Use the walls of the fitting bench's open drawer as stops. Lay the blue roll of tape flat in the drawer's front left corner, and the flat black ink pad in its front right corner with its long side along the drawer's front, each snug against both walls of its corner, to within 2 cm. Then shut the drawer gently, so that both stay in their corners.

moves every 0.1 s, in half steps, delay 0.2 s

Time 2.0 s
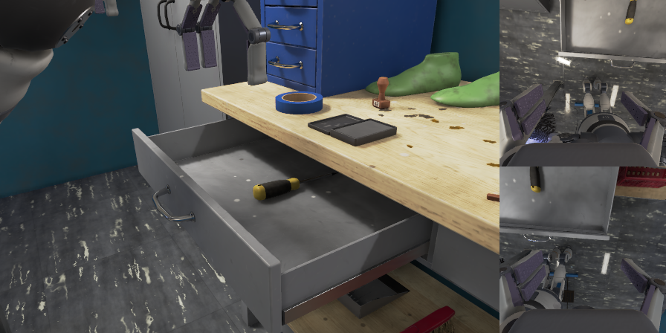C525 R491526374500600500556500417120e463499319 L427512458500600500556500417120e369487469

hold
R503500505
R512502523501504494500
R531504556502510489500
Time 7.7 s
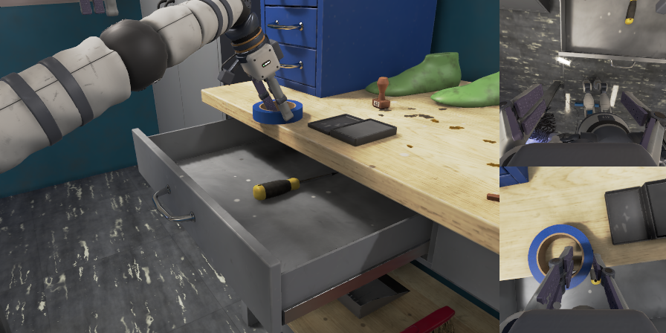C525 R513562455539590521538506408024e460521383 L427512458500600500556500417120e369487469

hold
hold
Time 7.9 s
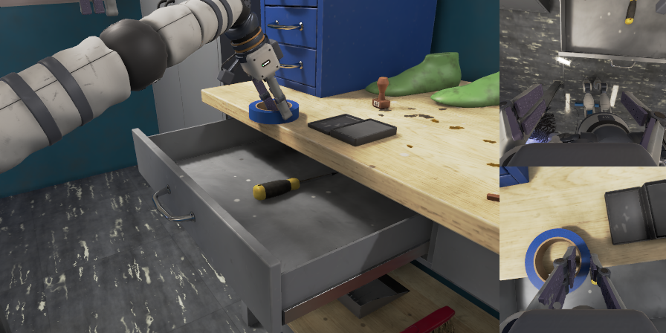C525 R513561455539590521538505408023e460521383 L427512458500600500556500417120e369487469

R503484493
R501468487500498500500
R495460489500492500500
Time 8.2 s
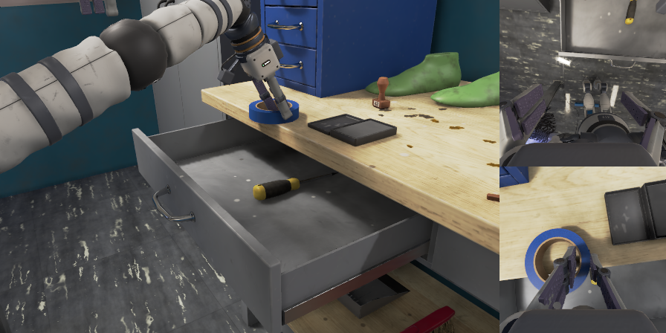C525 R513561455539590521538505408023e460521383 L427512458500600500556500417120e369487469

R482468498500484500500
R467482512500474500500e511488481
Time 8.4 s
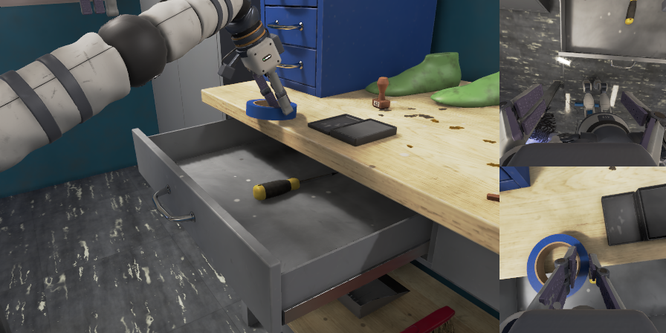C525 R513557453539590522539505408020e460518382 L427512458500600500556500417120e369487469

R455492522499466498500e513496480
R449500528499462498490
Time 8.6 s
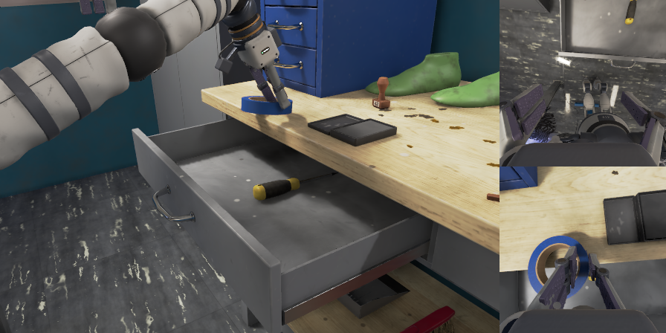C525 R510555454537590524547505412020e461517380 L427512458500600500556500417120e369487469

R449500531499460498500
R449502531500460500500
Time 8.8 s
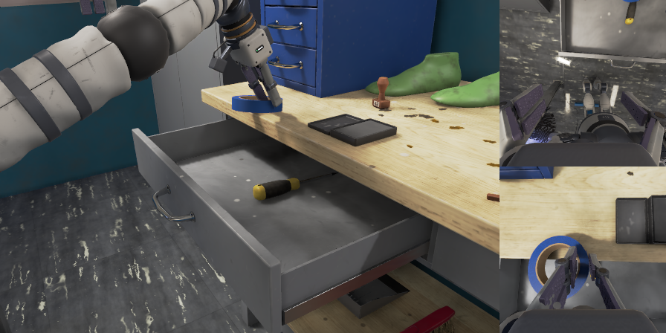C525 R506555456535590527555504416019e462517379 L427512458500600500556500417120e369487469

R447502529500460500500
R447502529500458500500
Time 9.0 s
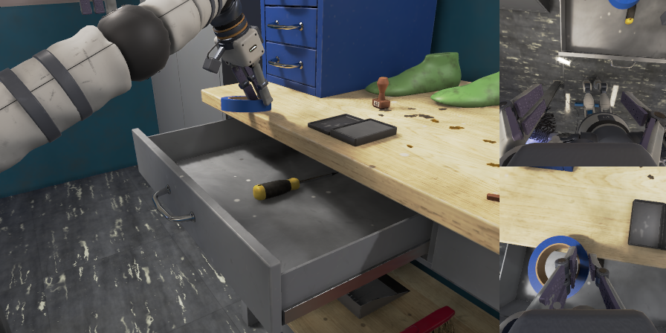C525 R501555459532589531566503425019e462516378 L427512458500600500556500417120e369487469

R447502529500458500500
R447502529500460500500
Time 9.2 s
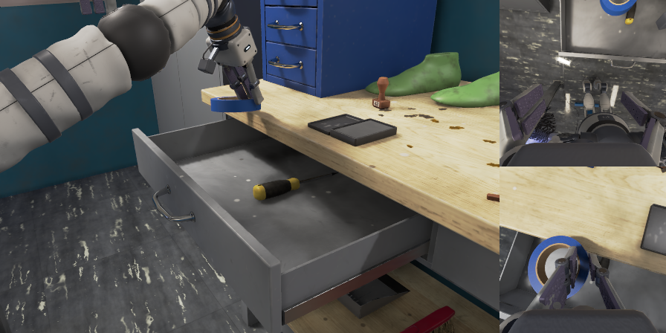C525 R495555463526589536577503437019e463516378 L427512458500600500556500417120e369487469

R446502530500460500500
R447502529500460500500
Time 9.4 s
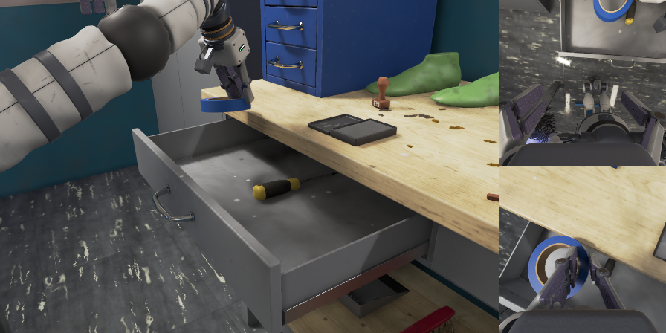C525 R491556465522590538584502445019e462516378 L427512458500600500556500417120e369487469

R447502529500460500500
R447502529499460498500
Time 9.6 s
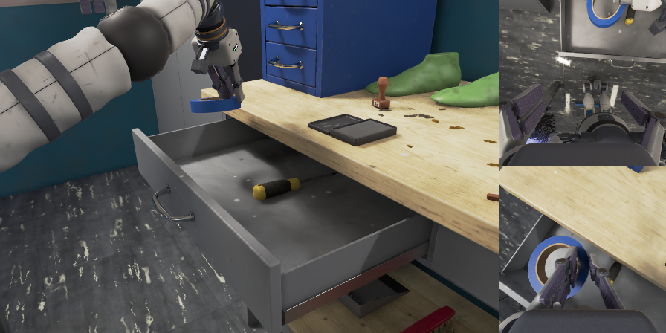C525 R484556468516590541592502460019e461517380 L427512458500600500556500417120e369487469

R447502529499460498500
R449502528500460500500e486520526
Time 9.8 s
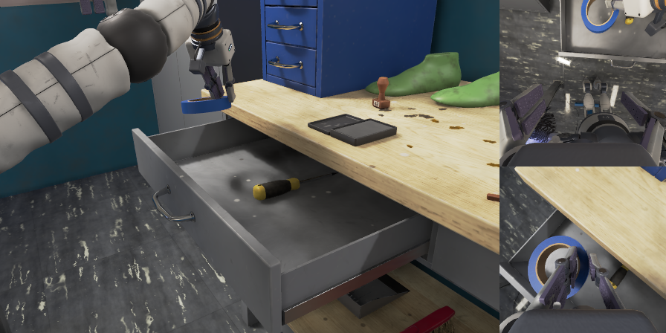C525 R479556471511590543596501473019e460518382 L427512458500600500556500417120e369487469

R449504528500462500500e482520528
R453516526500464500500
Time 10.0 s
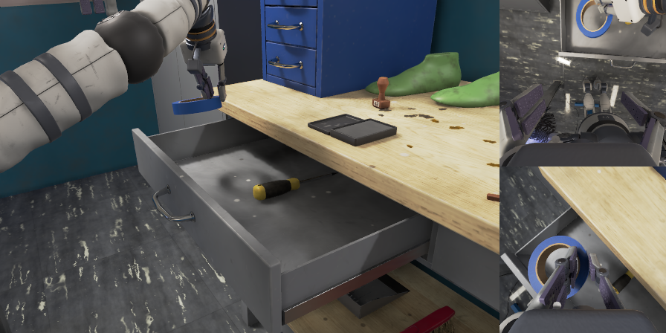C525 R474556474505590544599501487019e459519384 L427512458500600500556500417120e369487469

R456526524502468499500
R464540518502476499500
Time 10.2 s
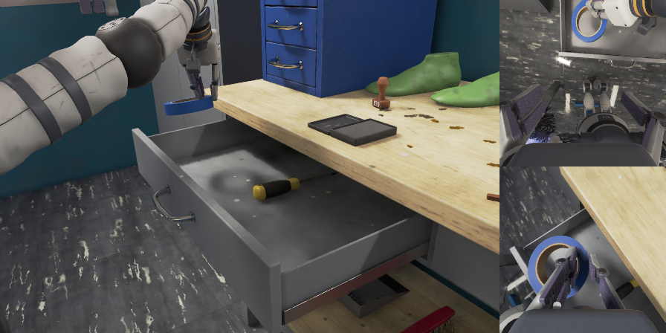C525 R469558477500590544600501499019e457521387 L427512458500600500556500417120e369487469

R471554514500482500500
R478570510498488501500
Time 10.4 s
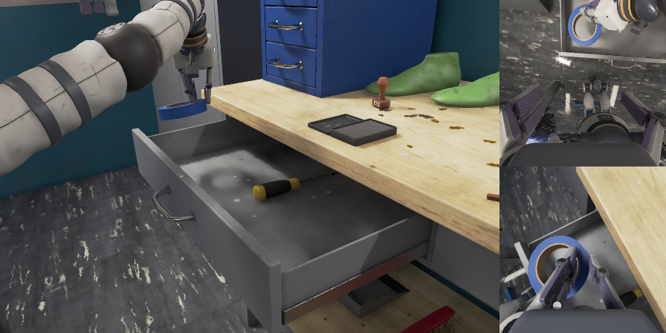C525 R467560478497590544600500507019e456522388 L427512458500600500556500417120e369487469

R481580508
R486590504500498500500
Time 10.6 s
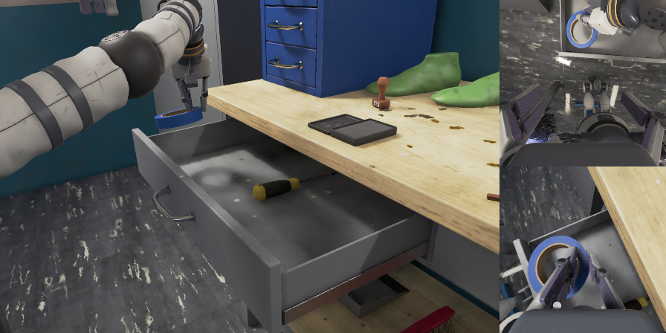C525 R463568480494590543599500513019e457526389 L427512458500600500556500417120e369487469

R487596502e517550496
R488596500
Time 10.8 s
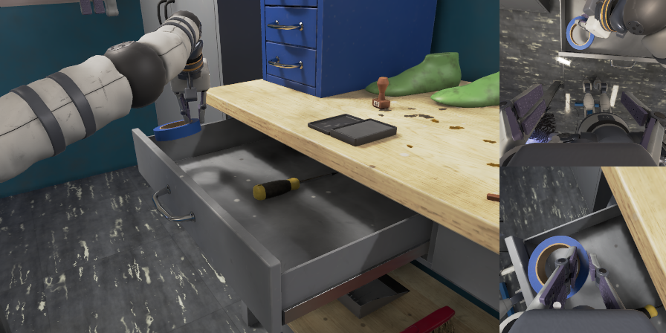C525 R462574481494590543599500514019e457528389 L427512458500600500556500417120e369487469

R487592502
R491576501
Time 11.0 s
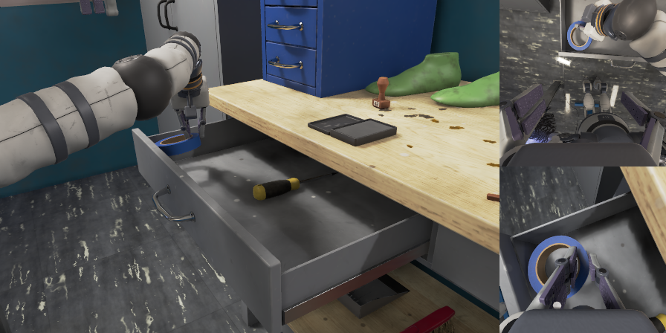C525 R461586481494590544599500514019e460535388 L427512458500600500556500417120e369487469

R493554500
R497526499
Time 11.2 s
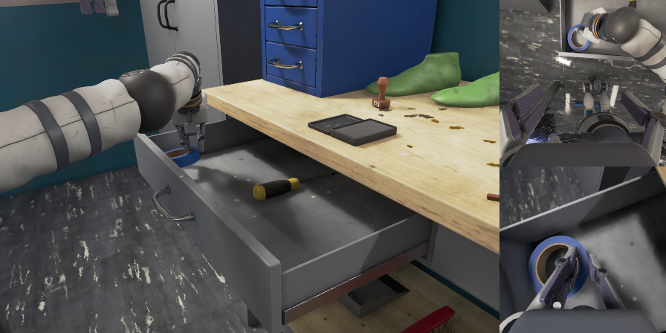C525 R460593481494590543599500514019e460537388 L427512458500600500556500417120e369487469

hold
hold
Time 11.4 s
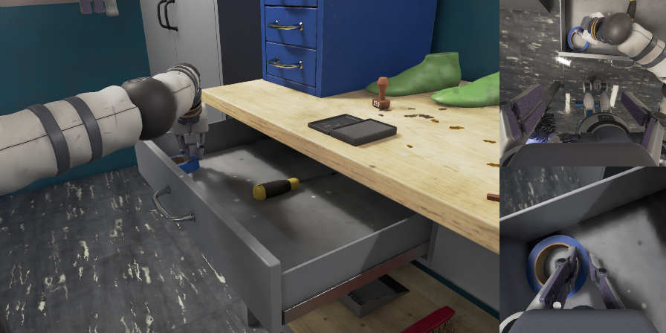C525 R459597481493590544599501514019e460540389 L427512458500600500556500417120e369487469

hold
R498506504504500502500
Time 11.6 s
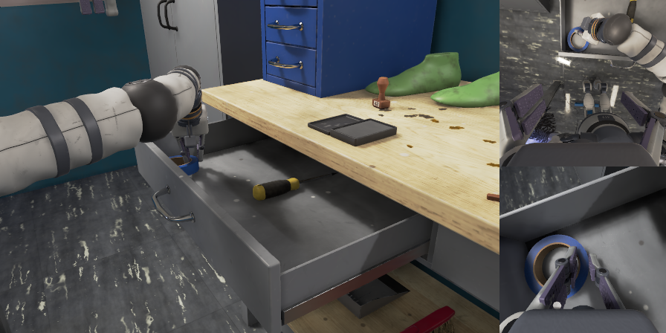C525 R459597481493589545599501514019e460541388 L427512458500600500556500417120e369487469

R494508509510500505500
R492508513513500506500
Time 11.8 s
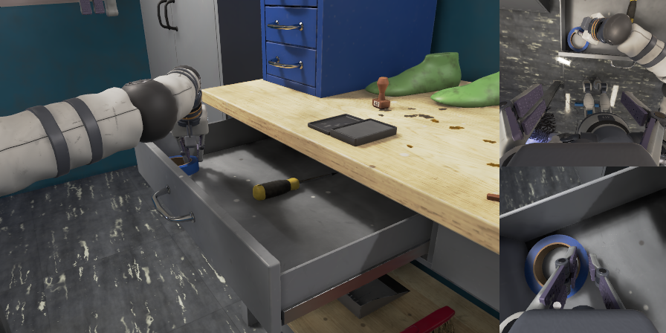C525 R459597481493589545599501514019e461541388 L427512458500600500556500417120e369487469

R492506513512500504500
R492506510508500502500
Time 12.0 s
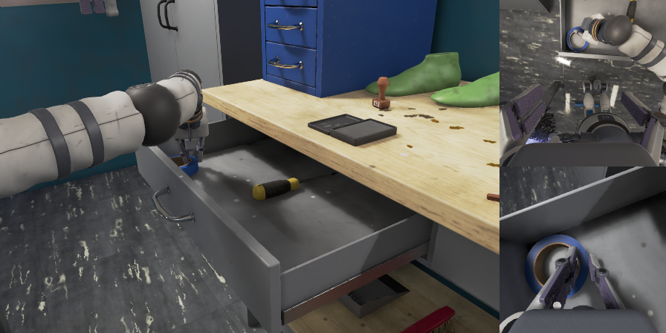C525 R458598482491587549599503514019e461542387 L427512458500600500556500417120e369487469

R495504508
R498502504500500500500
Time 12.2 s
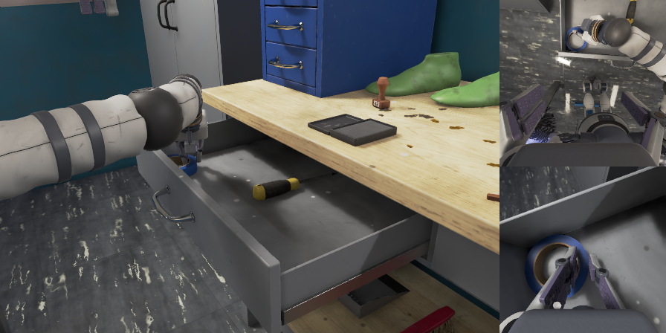C525 R457599484490584553599503514019e462543386 L427512458500600500556500417120e369487469

hold
hold
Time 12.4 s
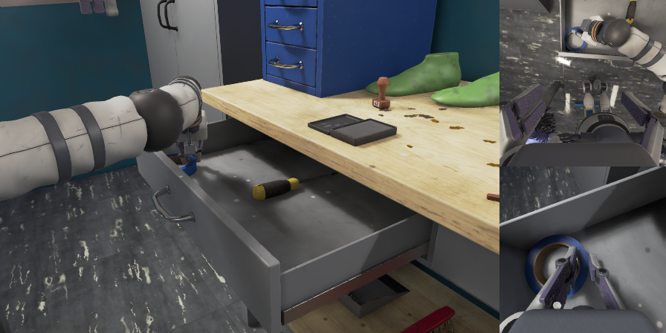C525 R457599484489584553599503514019e462544386 L427512458500600500556500417120e369487469

R500500500500500500500
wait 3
R500500500500500500521
hold
hold
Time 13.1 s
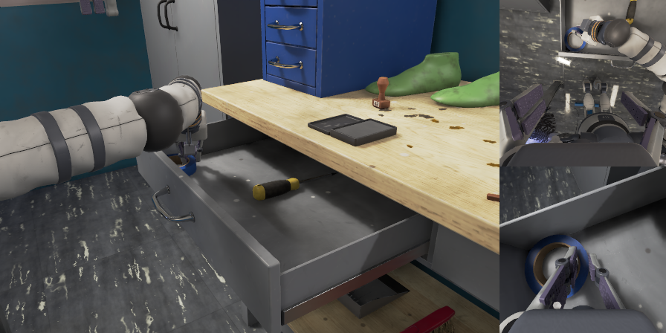C525 R457599484489584553599504514019e462544386 L427512458500600500556500417120e369487469

hold
hold
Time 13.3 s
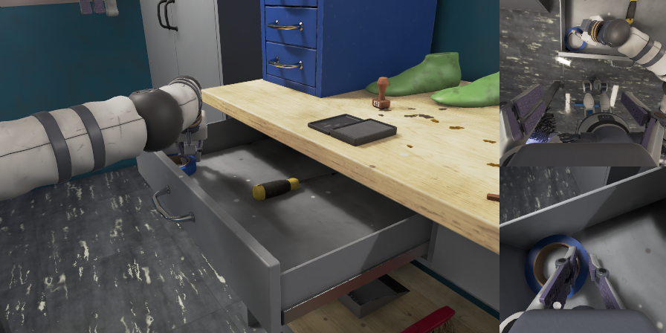C525 R457599484489584553599504514030e462544386 L427512458500600500556500417120e369487469

hold
R500482500
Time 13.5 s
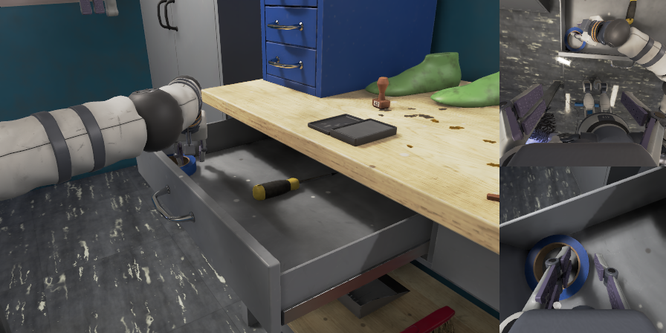C525 R457599484489584553599504514040e462544386 L427512458500600500556500417120e369487469

R500460500
R502436499500502500500
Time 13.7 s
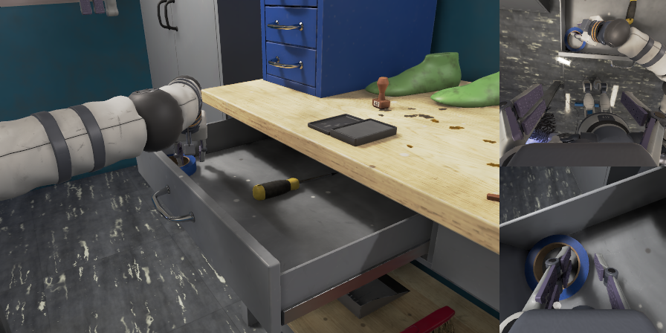C525 R457598484489584553599504514040e462543386 L427512458500600500556500417120e369487469

R506426494500504500540
R518428484500512500540
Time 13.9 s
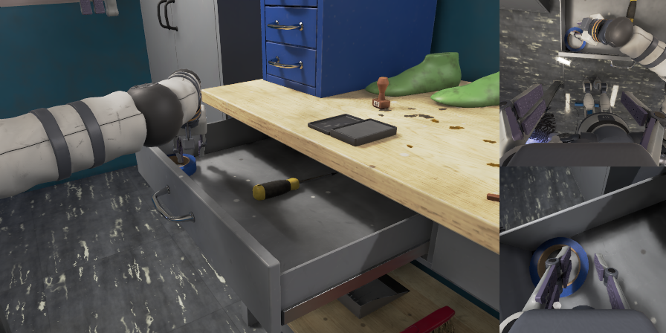C525 R457594484489584553599503514040e462542386 L427512458500600500556500417120e369487469

R534438471498520501540e518458469
R550452456497530499540e527464456
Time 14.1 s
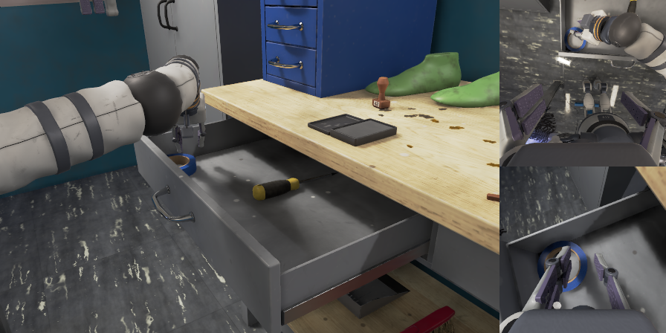C525 R458586483491584554599503512040e463537385 L427512458500600500556500417120e369487469

R561460446497536499530
R565466441497540499500
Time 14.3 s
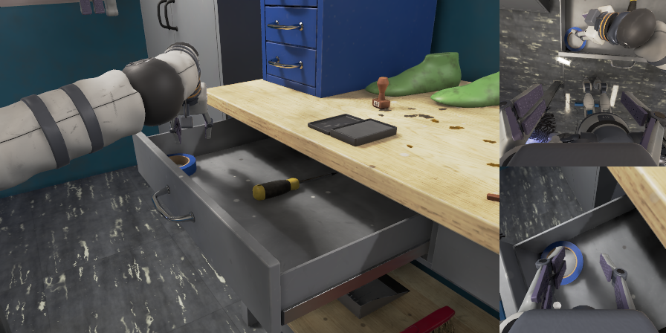C525 R463580479496584554600503501081e466531380 L427512458500600500556500417120e369487469

R566466440498540501500
R566468440497540502500
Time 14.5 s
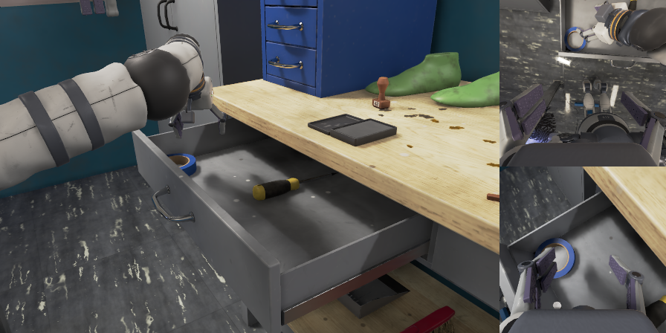C525 R469576473504584554599503488090e468527375 L427512458500600500556500417120e369487469

R566468440496540501500e513472458
R566466440496542501500
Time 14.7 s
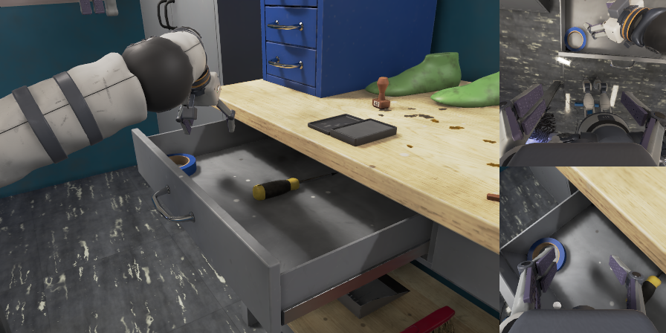C525 R476573468511585552597504475090e470523370 L427512458500600500556500417120e369487469

R566466440497542499500
R565466441497540499500
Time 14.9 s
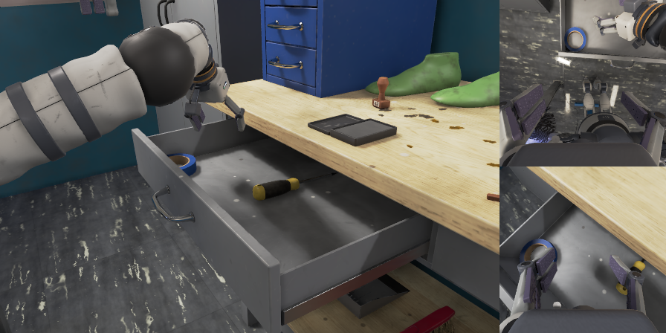C525 R482570462518585549592503461090e471521366 L427512458500600500556500417120e369487469

R565466441497540499500
R565466441496540501500e500478471
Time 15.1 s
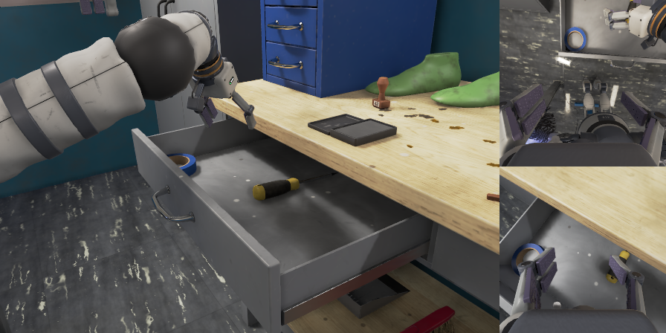C525 R487567457523585547588503452090e472519364 L427512458500600500556500417120e369487469

R563466440496540501500e500482478
R563466440497542499500e499482479
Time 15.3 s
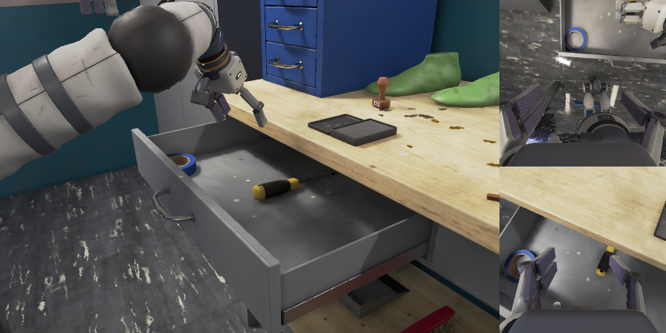C525 R493564452529586543580503440090e472516360 L427512458500600500556500417120e369487469

R566466440497542499500e497482481
R567466442497540499500e496484486
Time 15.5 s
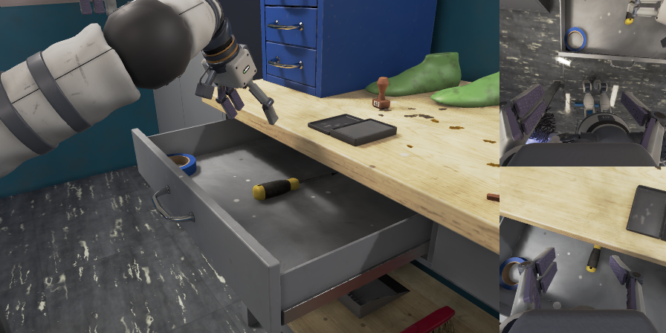C525 R501560444535586536569502428090e472514356 L427512458500600500556500417120e369487469

R568470444497536499500e498488489
R573480450497530499500
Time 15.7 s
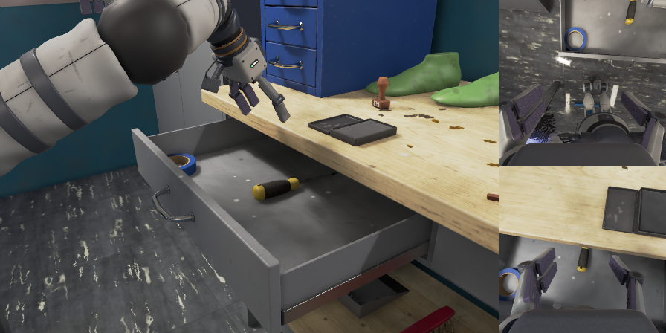C525 R507556438540586531558502419090e472512355 L427512458500600500556500417120e369487469

R576488460497522499500
R583502470497514499500
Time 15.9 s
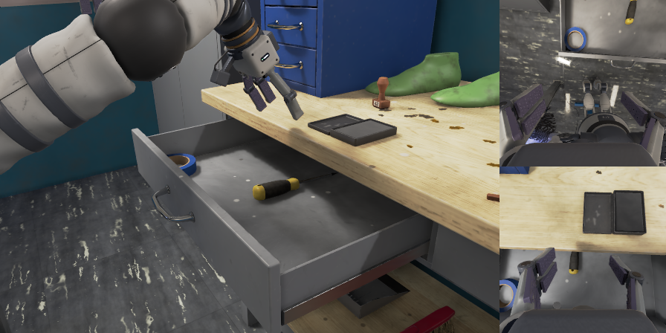C525 R514553433543587526549502413090e472511354 L427512458500600500556500417120e369487469

R587506477499508498500
R592512483
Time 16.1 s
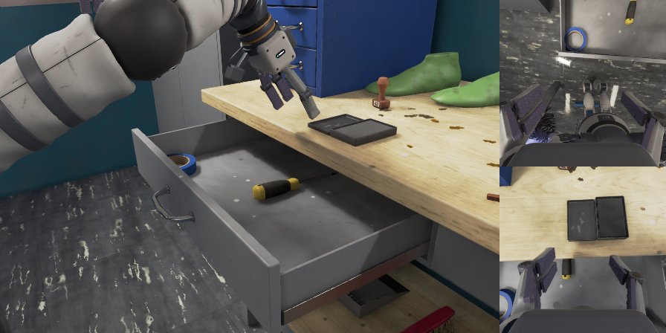C525 R520553431543587523545501411090e472512354 L427512458500600500556500417120e369487469

R589514487
R573514491
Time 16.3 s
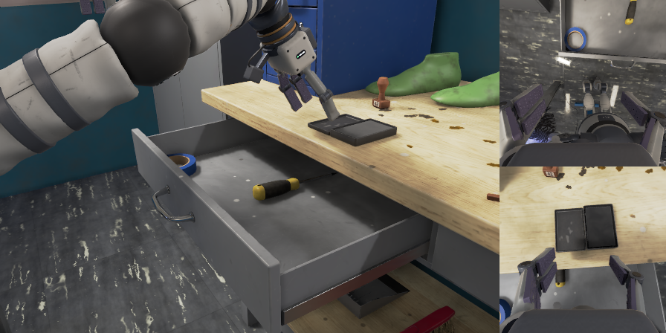C525 R529554428544587522543501410089e472513356 L427512458500600500556500417120e369487469

R553510494
R529504498
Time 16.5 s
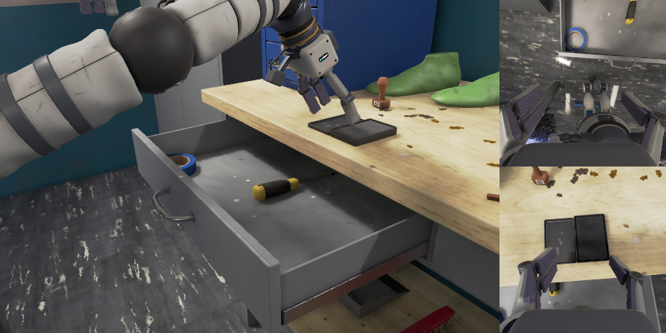C525 R539556427544587522543501410090e472518362 L427512458500600500556500417120e369487469

hold
hold
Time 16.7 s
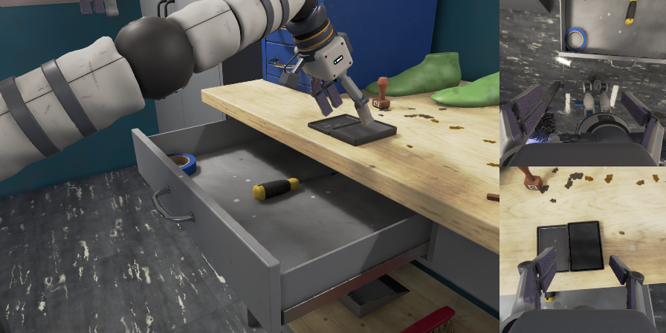C525 R542556426544587522543501410090e471520366 L427512458500600500556500417120e369487469

hold
hold
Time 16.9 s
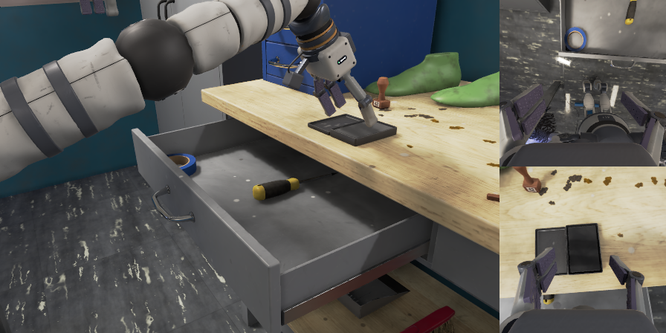C525 R542556426544587522543501410090e471520366 L427512458500600500556500417120e369487469

R503508501
R503516501
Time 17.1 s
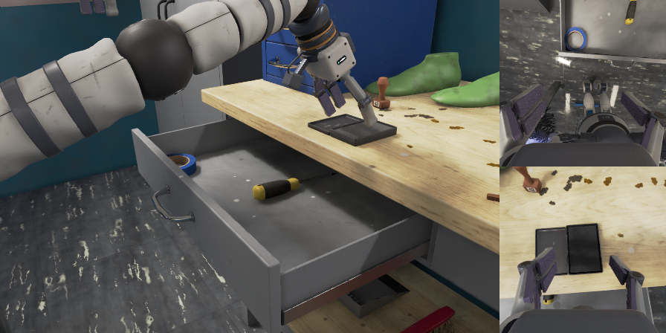C525 R542556426545587522543501410090e471520366 L427512458500600500556500417120e369487469

R503524501
R503524501
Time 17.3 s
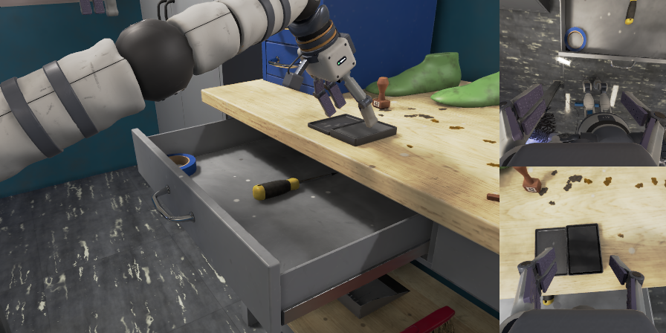C525 R543557426545587522543501410089e471520365 L427512458500600500556500417120e369487469

R504522499
R504516499
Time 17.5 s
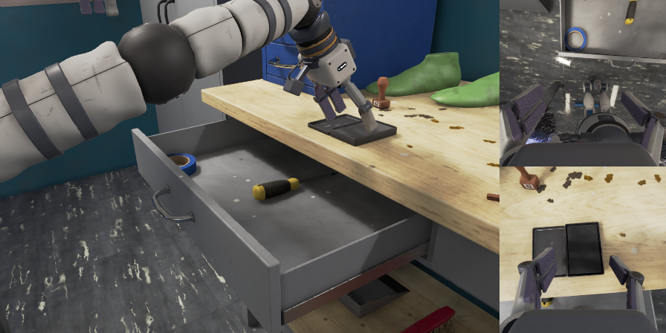C525 R543559426545587522543500410090e472521365 L427512458500600500556500417120e369487469

R503510501
hold
